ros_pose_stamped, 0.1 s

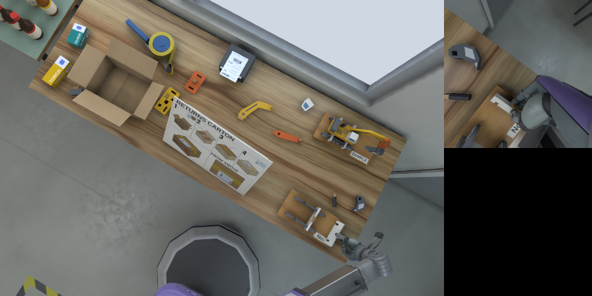R 553 -340 52, 10 76 -64, -9 -64 -77, 8, tips 15 38 121, 24 60 122, 7 61 123, -9 31 77, -18 32 69. Base. Camera 533 188 1416, 10 4 -99, 44 -90 1
pose: {position: {x: 0.5529, y: -0.3403, z: 0.0516}, orientation: {x: -0.904, y: 0.063, z: -0.026, w: 0.422}}
gripper: {position: 0.0080}
thumb: {thumb_x: 0.0154, thumb_y: 0.0377, thumb_z: 0.1210}
index: {index_x: 0.0238, index_y: 0.0601, index_z: 0.1224}
middle: {middle_x: 0.0066, middle_y: 0.0613, middle_z: 0.1227}
ring: {ring_x: -0.0085, ring_y: 0.0308, ring_z: 0.0766}
little: {little_x: -0.0179, little_y: 0.0317, little_z: 0.0686}
base: {forward: 0.0000, left: 0.0000, turn_left: 0.000}

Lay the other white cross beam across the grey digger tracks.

gripper: {position: 0.0028}
thumb: {thumb_x: 0.0154, thumb_y: 0.0419, thumb_z: 0.1199}
index: {index_x: 0.0233, index_y: 0.0565, index_z: 0.1219}
middle: {middle_x: 0.0061, middle_y: 0.0593, middle_z: 0.1217}
ring: {ring_x: -0.0085, ring_y: 0.0302, ring_z: 0.0749}
little: {little_x: -0.0174, little_y: 0.0317, little_z: 0.0674}
